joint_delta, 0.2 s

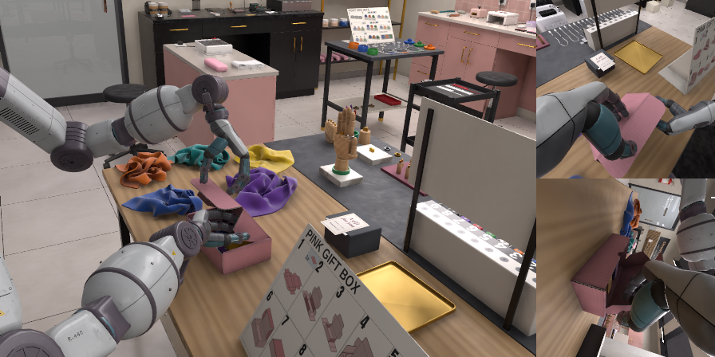R joints 17 47 -43 114 5 -12 -40, 609 -119 114, 94 2 -33, 0 100 5, 24, tips 21 36 153, 29 80 155, 6 80 154. L joints 41 16 -28 98 53 -99 25, 606 4 195, -53 -23 -82, -80 45 39, 55, tips 21 -20 153, 30 -96 154, 6 -96 154. Torso joints 565. Base. Camera 165 -1106 794, 42 79 -44, 89 -46 3

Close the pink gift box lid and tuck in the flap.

R465509522536487488503500t500500500i500500500m500500501 L499500500502500499501499t500500500i500500500m500500500 B500500500
